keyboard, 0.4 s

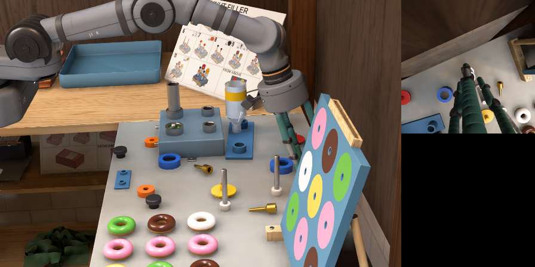R 207 679 1355, 30 95 -5, 34 -15 -93, 49. Camera 764, -2 41 91, 100 4 0

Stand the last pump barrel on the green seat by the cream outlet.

> x24
